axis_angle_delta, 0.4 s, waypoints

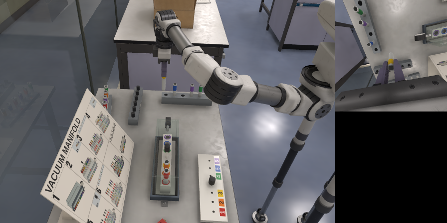R 753 -216 213, 0 -1 -100, -1 100 -1, 15. Base. Camera 724 775 827, 1 -77 -64, -100 -3 3

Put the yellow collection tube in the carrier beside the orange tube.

position: 0.8 15.3 1.5; rotation: 0.92 0.39 -0.03 0.5; gripper: 0.0
base: 0.0 0.0 0.0
